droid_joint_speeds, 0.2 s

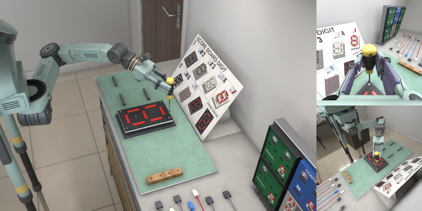R joints -76 90 70 124 82 36 -2, 751 -66 230, 64 -70 -33, -74 -67 -1, 33. Torso joints 616. Base. Camera 333 -1082 1115, 26 69 -67, 94 -34 0

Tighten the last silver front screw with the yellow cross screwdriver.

[0.00, -0.02, 0.03, 0.00, 0.02, -0.01, 0.02, 0.80, 0.000, 0.000, 0.000, 0.00]
